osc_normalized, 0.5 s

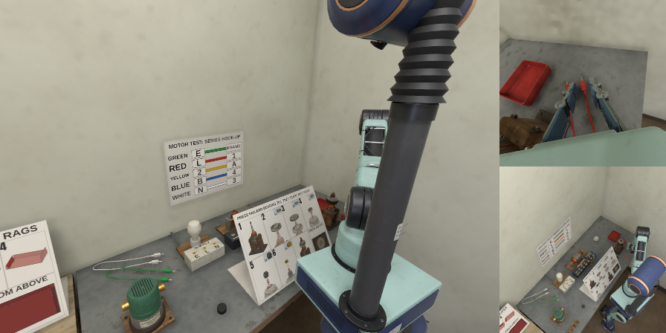R 407 -465 34, 52 -55 -65, -73 -68 0, 29. Base. Camera -271 501 671, 84 -43 -34, -45 -89 2

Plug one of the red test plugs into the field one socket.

[0.027, -0.020, -0.049, 0.001, 0.004, 0.004, 1.00, 0.000, 0.000, 0.000]
